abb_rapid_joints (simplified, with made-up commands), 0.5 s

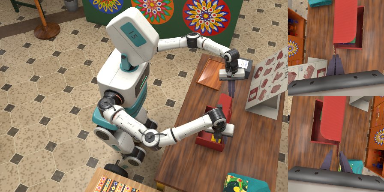R joints 96 24 -71 60 -95 94 -55, 635 -155 1014, 22 19 -96, 97 -1 23, 29. L joints 99 27 -77 65 -91 91 -41, 629 155 1012, 25 -18 -95, -96 -20 -22, 2. Torso joints 290. Base. Camera 544 -918 2233, -25 57 -78, 93 37 -2
T_ROB_R: MoveAbsJ [96.3,24.3,-71.1,60.1,-94.5,94.4,-54.6], v10, fine, tool0;
T_ROB_R: g_MoveTo 28.7;
T_ROB_L: MoveAbsJ [98.6,27.2,-76.8,65.3,-91.0,90.6,-41.1], v10, fine, tool0;
T_ROB_L: g_MoveTo 1.7;
Set_torso [290.4];
Set_base [0.0,0.0,0.0];

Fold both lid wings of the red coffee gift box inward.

T_ROB_R: MoveAbsJ [96.3,24.2,-71.1,60.0,-94.6,94.4,-54.4], v10, fine, tool0;
T_ROB_R: g_MoveTo 0.4;
T_ROB_L: MoveAbsJ [98.4,27.5,-76.7,65.8,-91.1,90.2,-40.8], v10, fine, tool0;
T_ROB_L: g_MoveTo 0.0;
